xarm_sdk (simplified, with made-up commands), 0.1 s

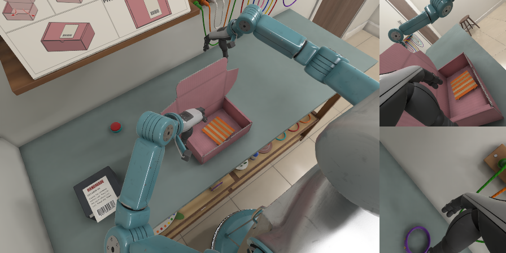R 715 -229 915, 2 1 -100, 98 19 2, 92, tips 15 -7 124, 21 101 126, 4 100 125. L 461 70 929, 4 -10 -99, -30 95 -11, 96, tips 15 13 123, 21 -105 124, 4 -106 125. Base. Camera 175 276 1547, 43 -29 -86, -58 -81 -2
right.set_servo_cartesian([714.7, -229.3, 915.1, 179.0, -0.2, 100.9])
right.set_gripper_position(819)
right.move_thumb(14.8, -7.0, 124.4)
right.move_index(21.2, 100.5, 125.7)
right.move_middle(4.0, 100.4, 125.4)
left.set_servo_cartesian([460.9, 70.3, 928.6, -173.6, 0.6, -162.3])
left.set_gripper_position(850)
left.move_thumb(14.7, 12.7, 122.8)
left.move_index(21.2, -105.4, 124.3)
left.move_middle(3.9, -106.2, 125.0)
base.move(0.0, 0.0, 0.0)

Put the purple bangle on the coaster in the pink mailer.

right.set_servo_cartesian([715.0, -229.5, 914.8, 178.6, -0.1, 100.6])
right.set_gripper_position(820)
right.move_thumb(14.9, -7.4, 124.4)
right.move_index(21.1, 100.5, 125.7)
right.move_middle(4.0, 101.1, 125.4)
left.set_servo_cartesian([459.7, 124.3, 936.7, -171.8, 0.4, -158.3])
left.move_thumb(14.8, 12.9, 122.9)
left.move_index(21.1, -105.4, 124.3)
left.move_middle(3.9, -106.4, 124.9)
base.move(-0.1, 0.0, 0.0)
